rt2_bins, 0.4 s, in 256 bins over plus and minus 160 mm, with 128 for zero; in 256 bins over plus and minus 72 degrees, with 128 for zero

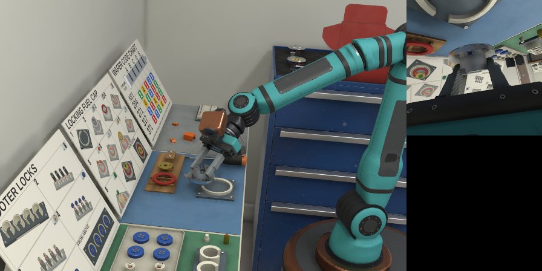R 644 114 892, 62 50 -61, -63 78 1, 45. Camera 905 1481 1627, -17 -90 -41, -99 16 5

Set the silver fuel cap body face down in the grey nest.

0 98 109 106 128 129 113 178
